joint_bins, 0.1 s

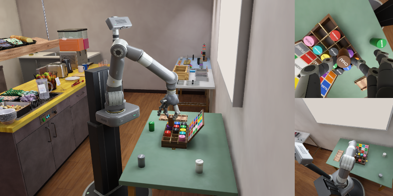R joints 32 19 70 124 -39 61 -136, 414 208 158, -1 1 -100, -99 16 1, 37, tips 0 -32 175, 30 97 175, 0 29 177, -30 102 173. Torso joints 753. Base. Camera 1391 -1097 864, -64 70 -33, 74 67 -3

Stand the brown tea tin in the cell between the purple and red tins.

135 126 129 131 132 125 127 38 128 128 128 128 128 128 128 128 128 128 125 130 128 128 128 128
